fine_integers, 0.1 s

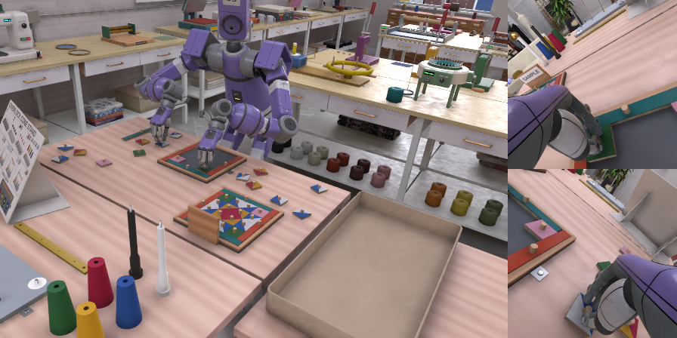R 450 -139 30, 1 0 -100, 100 0 1, 11, tips 15 34 124, 24 60 125, 6 59 126, -10 41 65. L 562 153 40, 1 0 -100, -99 -14 -1, 4, tips 15 -38 125, 24 -57 126, 6 -57 125, -10 -40 65. Base. Camera 1781 924 777, -81 -37 -46, -45 89 7
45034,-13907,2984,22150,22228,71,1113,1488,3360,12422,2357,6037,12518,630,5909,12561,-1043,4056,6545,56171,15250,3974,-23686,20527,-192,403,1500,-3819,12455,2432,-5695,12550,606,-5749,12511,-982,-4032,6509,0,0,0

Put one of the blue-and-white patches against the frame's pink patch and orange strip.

45034,-13907,2584,22150,22222,74,316,1488,3760,12422,2357,5637,12518,630,5309,12561,-1043,4056,6554,56422,15377,3474,-23692,20527,-191,0,1521,-4120,12416,2383,-5510,12492,602,-5642,12469,-981,-4033,6583,-3,-3,0
